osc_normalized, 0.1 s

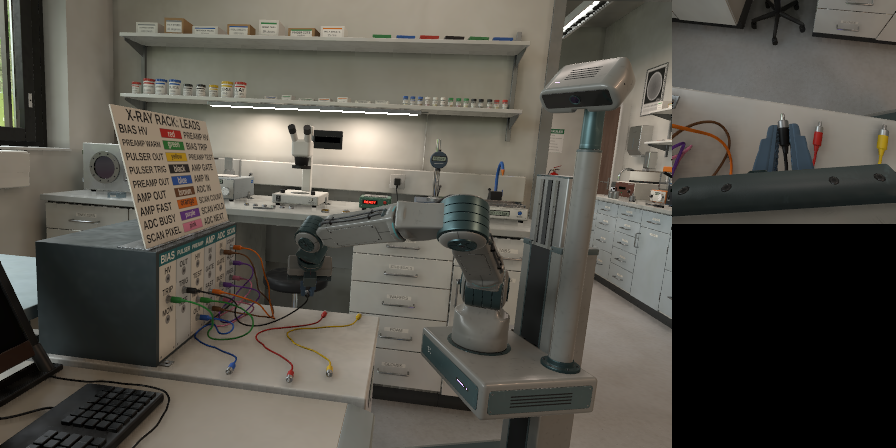R 517 -111 73, -7 -59 -80, -99 11 0, 12. Base. Camera 711 1079 439, -21 -97 -15, -98 21 6

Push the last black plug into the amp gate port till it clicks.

[0.104, 0.030, 0.090, -0.003, -0.005, 0.189, 0.99, 0.000, 0.000, 0.000]
